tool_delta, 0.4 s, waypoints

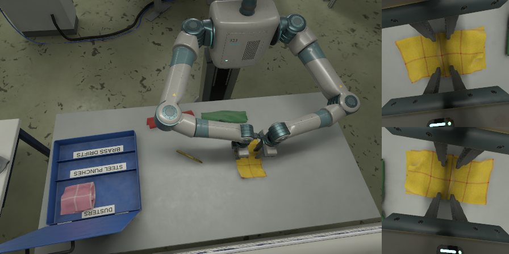R 287 1151 428, 9 100 1, 7 0 -100, 30. L 391 1150 434, -8 100 -1, -6 0 100, 30. Base. Camera 2045, 3 89 45, 100 -4 0

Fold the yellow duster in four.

R499500502501500500494 L499500504501500500494 B500500500
